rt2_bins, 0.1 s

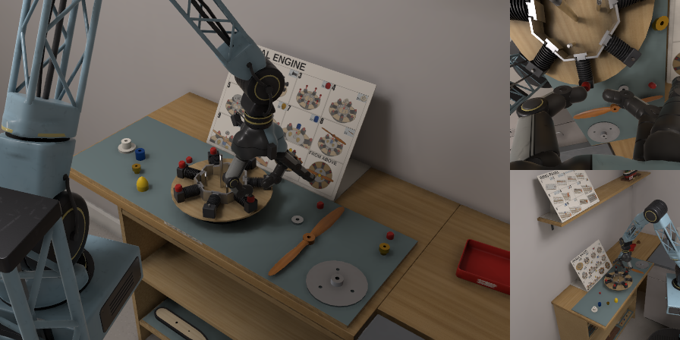R 508 -236 1006, -1 0 -100, 74 -67 0, 24, tips 0 -25 161, 30 125 157, 0 22 160, -30 123 159. Base. Camera -526 -553 1844, 77 24 -59, 31 -95 1

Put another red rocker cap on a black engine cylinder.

0 124 132 131 128 128 128 215 128 129 127 128 128 128 128 128 128 128 128 128 128 128 128
